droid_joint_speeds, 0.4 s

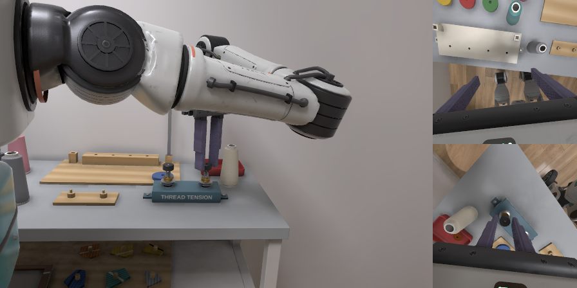R joints -17 79 31 112 -95 106 -8, 336 -486 88, 0 0 -100, -42 91 0, 34. L joints 112 24 -86 106 -67 97 -96, 369 53 208, 0 0 -100, 0 -100 0, 128. Torso joints 291. Base. Camera -343 -218 316, 89 -38 -24, -38 -92 6

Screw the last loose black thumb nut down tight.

[0.01, 0.03, -0.02, -0.01, 0.02, -0.01, -2.23, 0.73, 0.00, 0.00, 0.00, 0.00, 0.00, 0.00, 0.00, 0.00, 0.000, 0.000, 0.000, 0.000]
